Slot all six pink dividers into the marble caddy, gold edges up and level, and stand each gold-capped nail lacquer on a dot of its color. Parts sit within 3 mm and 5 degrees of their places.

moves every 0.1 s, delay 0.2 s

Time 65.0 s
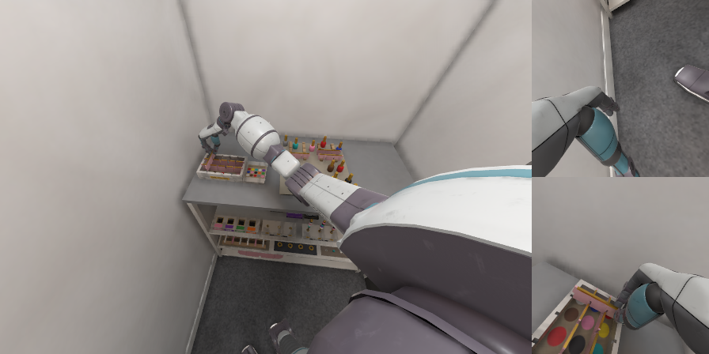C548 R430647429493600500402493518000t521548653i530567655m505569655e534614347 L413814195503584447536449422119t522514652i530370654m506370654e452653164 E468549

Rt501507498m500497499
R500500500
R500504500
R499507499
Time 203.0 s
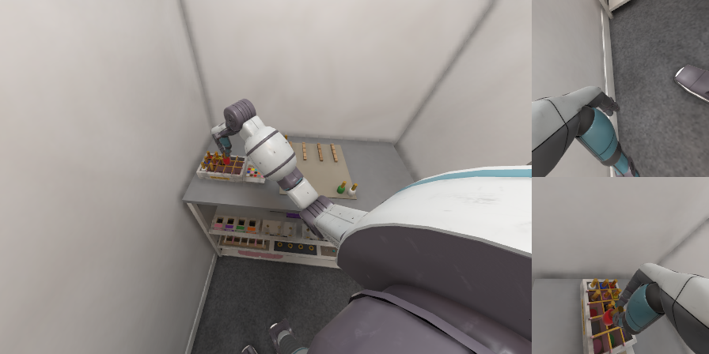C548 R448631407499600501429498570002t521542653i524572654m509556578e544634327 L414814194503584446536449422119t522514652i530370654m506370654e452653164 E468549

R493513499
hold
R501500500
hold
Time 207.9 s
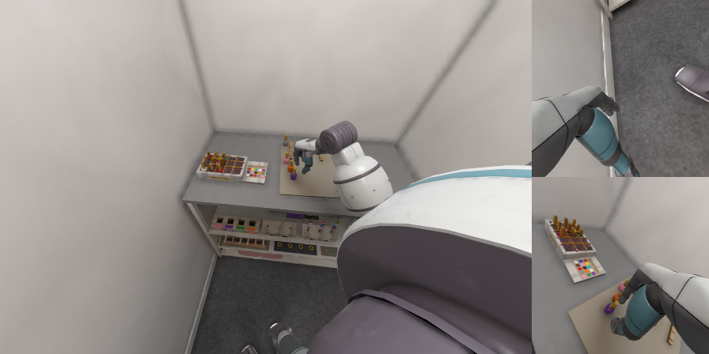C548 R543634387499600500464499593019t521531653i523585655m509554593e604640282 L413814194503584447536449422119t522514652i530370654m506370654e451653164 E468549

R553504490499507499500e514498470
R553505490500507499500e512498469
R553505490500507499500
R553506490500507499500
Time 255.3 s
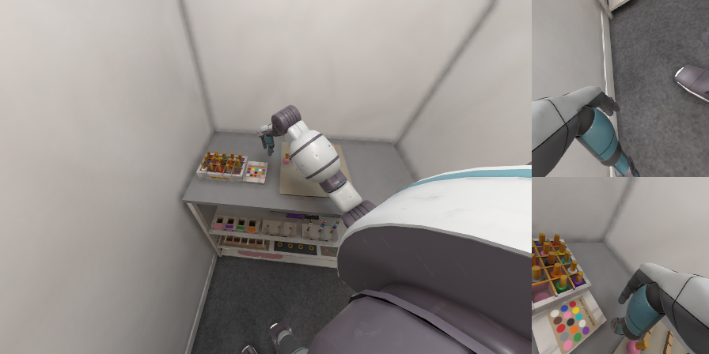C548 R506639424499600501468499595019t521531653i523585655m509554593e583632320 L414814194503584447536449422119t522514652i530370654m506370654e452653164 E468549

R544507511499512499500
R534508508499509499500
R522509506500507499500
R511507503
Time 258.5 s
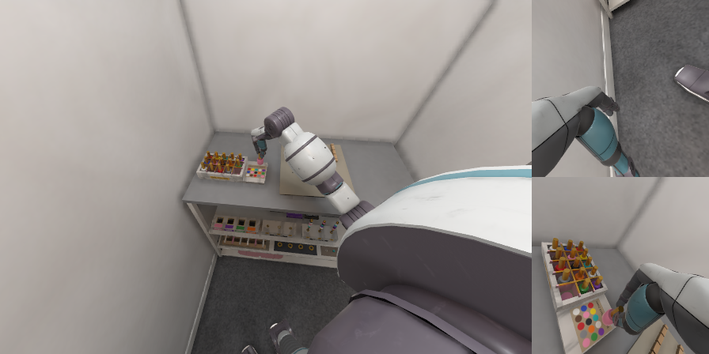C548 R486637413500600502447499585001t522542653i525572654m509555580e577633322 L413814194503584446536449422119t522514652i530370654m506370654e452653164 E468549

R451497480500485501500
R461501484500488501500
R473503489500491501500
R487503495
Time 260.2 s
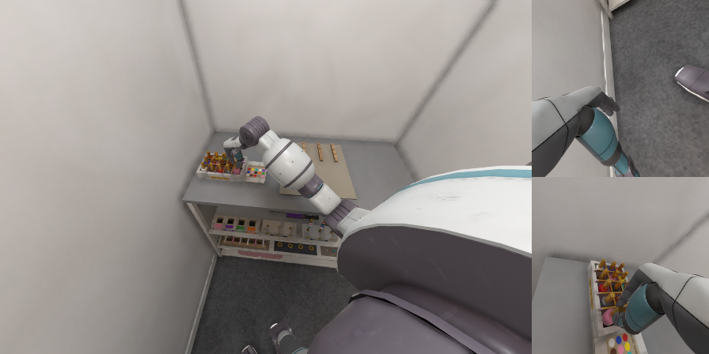C548 R464645403498600502427498569002t522542653i525572654m509556578e568635322 L414814194503584446536449422119t522514652i530370654m506370654e452653163 E468549

R500505500
hold
hold
hold
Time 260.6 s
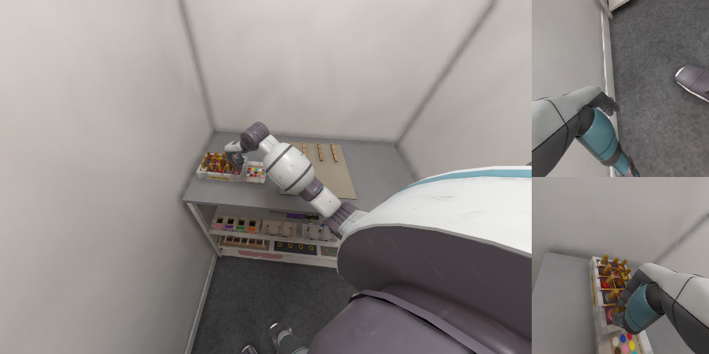C548 R463648403498600502427497569002t522542653i525572654m509556578e568636321 L413814194503584447536449422119t522514652i530370654m506370654e452653164 E468549

Rt501506498i500494498
Rt500499500i500499500
Ri500501500
hold
Rt500499500i500501500
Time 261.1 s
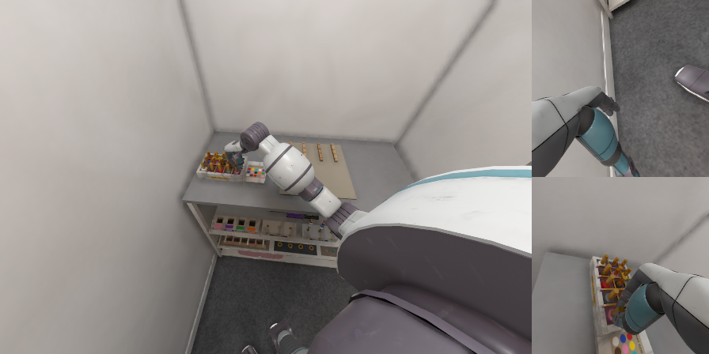C548 R463648403498600502427497568004t522541653i524573655m509556578e568636321 L413814194503584447536449422119t522514652i530370654m506370654e452653164 E468549

R500499500i500501500
R500495500t500495500i499505500m500500501
R500490500t500492500i499510500m500500502
R500483500t500489500i498512500m500499509
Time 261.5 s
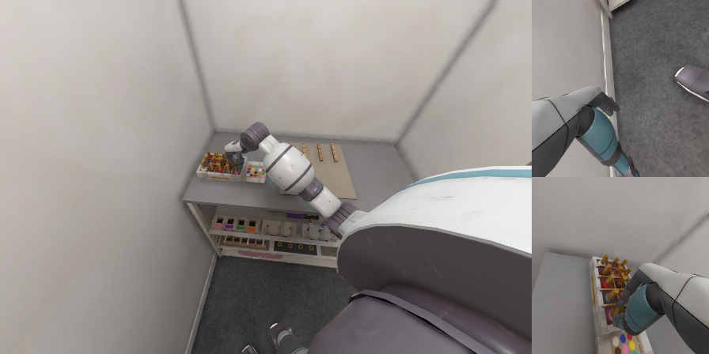C548 R463648403498600502427497568006t521540653i524575655m509556578e568636321 L413814194503584446536449422119t522514652i530370654m506370654e452653164 E468549

R501477500t500489500i498512500m500500507
R510473501499502500500t500488500i498511500m500500507
R520472502499506499500t500491500i499509500m500500507
R531472504499509499500t500494500e511495504
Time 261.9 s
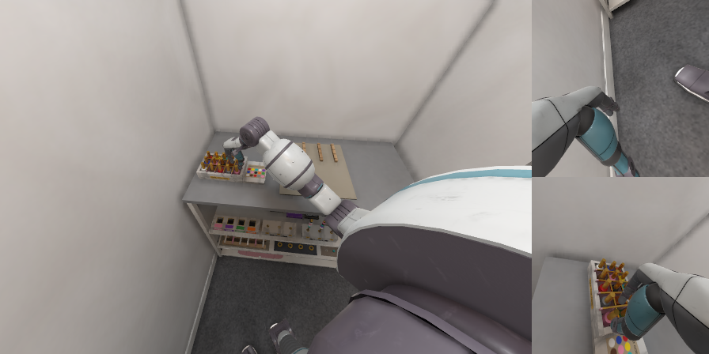C548 R464640403498600502427497569024t521528653i522589655m509555586e568634325 L413814194503584447536449422119t522514652i530370654m506370654e452653164 E468549

R535473504499510499500e513495502
R532481503499508499500m500500502
R524489502499506499500
R512497501499504499500
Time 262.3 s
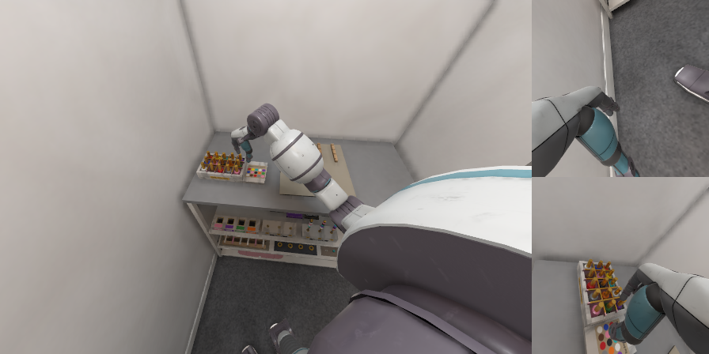C548 R477629404499600501436499577035t521520653i521596655m509555592e574631325 L413814194503584447536449422119t522514652i530370654m506370654e452653164 E468549

hold
hold
hold
hold
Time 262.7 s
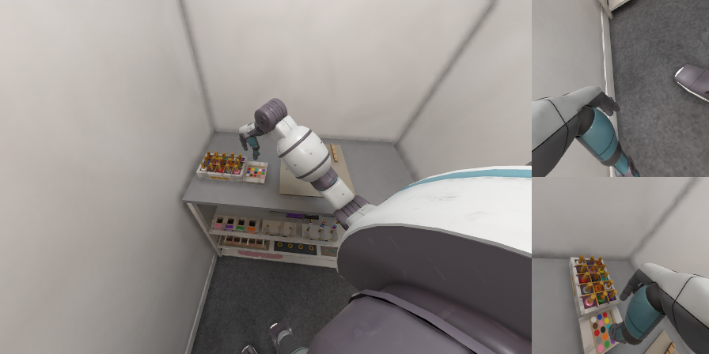C548 R481627405500600500440500580035t521520653i521596655m509555593e575631325 L413814194503584447536449422119t522514652i530370654m506370654e452653164 E468549

hold
hold
hold
hold
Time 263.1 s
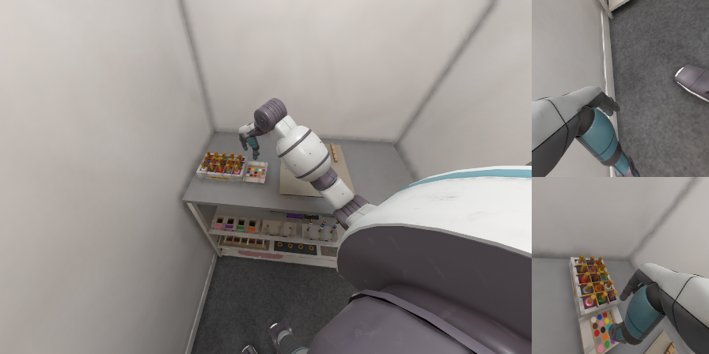C548 R481627405500600500440500580035t521520653i521596655m509555593e575631325 L413814195503584447536449422119t522514652i530370654m506370654e452653164 E468549

hold
hold
hold
hold
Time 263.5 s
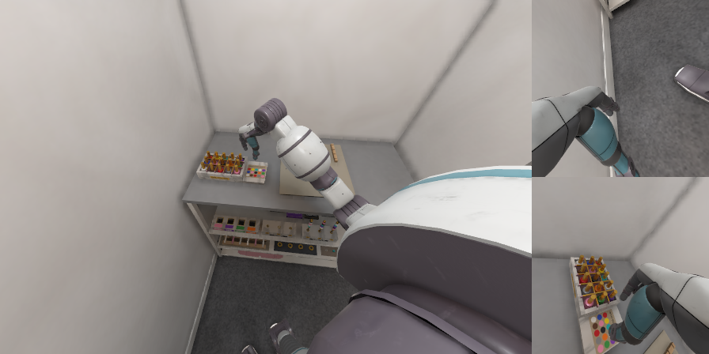C548 R481627405500600500440500580035t521520653i521596655m509555593e575631325 L413814195503584447536449422119t522514652i530370654m506370654e452653164 E468549

done
